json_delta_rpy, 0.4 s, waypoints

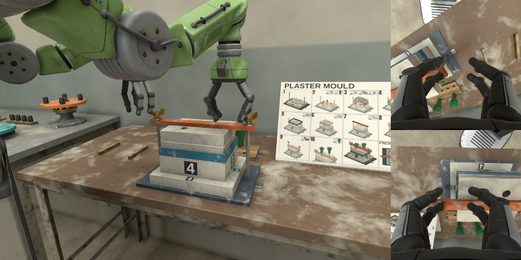R 411 -112 219, 1 0 -100, -54 84 0, 48, tips 18 -32 147, 18 32 147, -18 31 147, -18 -35 147. L 284 165 219, 0 -1 -100, -3 100 -1, 48, tips 19 32 147, 18 -32 147, -18 -35 147, -18 32 147. Base. Camera -43 -545 371, 59 75 -29, 78 -62 -4

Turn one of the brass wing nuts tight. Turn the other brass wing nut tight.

{"right": {"position": {"x": 52.4, "y": 38.9, "z": -1.1}, "rotation": {"roll": -0.4, "pitch": 0.4, "yaw": -0.9}, "thumb": {"thumb_x": 0.0, "thumb_y": 0.3, "thumb_z": 0.3}, "index": {"index_x": 0.0, "index_y": 0.8, "index_z": 0.0}, "middle": {"middle_x": 0.0, "middle_y": 0.1, "middle_z": -0.3}, "ring": {"ring_x": 0.0, "ring_y": 5.4, "ring_z": -1.3}}, "left": {"position": {"x": 65.2, "y": 7.6, "z": -1.4}, "rotation": {"roll": 1.0, "pitch": -0.5, "yaw": -0.1}, "thumb": {"thumb_x": 0.0, "thumb_y": 0.1, "thumb_z": 0.0}, "index": {"index_x": 0.0, "index_y": 0.5, "index_z": -0.1}, "middle": {"middle_x": 0.0, "middle_y": 5.3, "middle_z": 0.0}, "ring": {"ring_x": 0.0, "ring_y": 0.1, "ring_z": -0.1}}, "base": {"forward": -0.6, "left": 0.3, "turn_left": 0.0}}
